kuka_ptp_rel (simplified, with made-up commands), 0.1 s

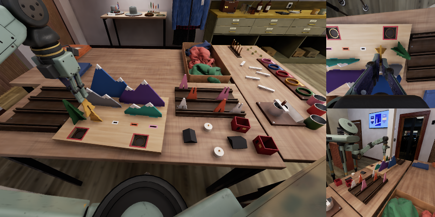R joints -71 111 65 100 64 108 -7, 650 119 1027, 1 0 -100, 51 86 0, 5. Torso joints 579. Base. Camera 229 -31 1308, 63 -27 -73, -39 -92 0

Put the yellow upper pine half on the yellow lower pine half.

PTP_REL {A1 -0.26, A2 -0.78, A3 0.70, A4 1.17, A5 0.68, A6 -0.86, A7 -0.31}
GRIP(0.0)
